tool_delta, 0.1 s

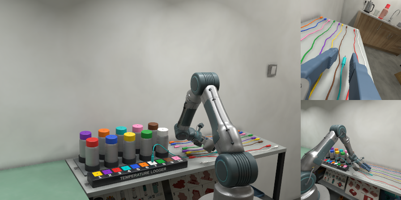R 397 628 1667, 86 40 33, 38 -6 -92, 36. Base. Camera 691, 1 22 98, 100 -3 0

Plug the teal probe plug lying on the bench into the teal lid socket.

R484495515502503500500 B500500500
